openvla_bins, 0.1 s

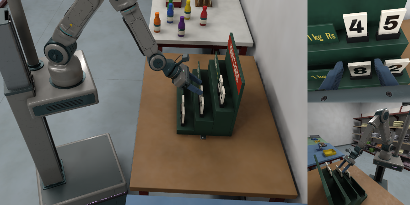R 193 -67 1319, 81 45 36, -6 68 -73, 59. Base. Camera 1017, 0 -73 -68

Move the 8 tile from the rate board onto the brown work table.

132 133 132 128 128 128 138 128 128 128
